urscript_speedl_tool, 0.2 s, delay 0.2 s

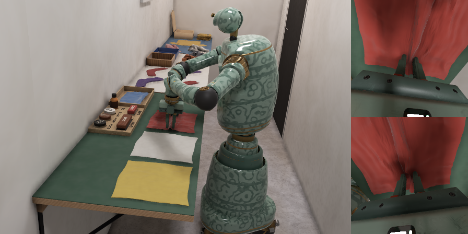R 33 660 1737, 0 100 -1, -99 1 11, 19. L 13 660 1573, 0 100 1, 99 0 -11, 18. Base. Camera 674, 2 36 93, 100 -6 0

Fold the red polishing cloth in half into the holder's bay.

speedl(in_tool([0.000, 0.000, 0.000, 0.00, 0.00, 0.00]), a=5) # right
rq_move(228) # right
speedl(in_tool([0.000, 0.000, -0.002, 0.01, -0.01, 0.01]), a=5) # left
rq_move(228) # left
set_base([0.000, 0.000, 0.00])
